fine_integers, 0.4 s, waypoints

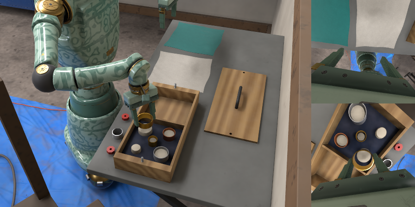R 530 -356 99, 17 -11 -98, -54 -84 0, 57. L 383 153 207, 0 -1 -100, 1 -100 1, 110. Base. Camera 951 -1083 952, -34 65 -68, 89 45 -1
53014,-35619,9891,29446,-8704,3048,5703,38265,15269,20717,31325,129,-20,11000,0,0,0

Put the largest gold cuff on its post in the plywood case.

52918,-35554,7684,29414,-8614,3012,4906,38231,15251,20733,31419,2,1,11000,-1,13,-5
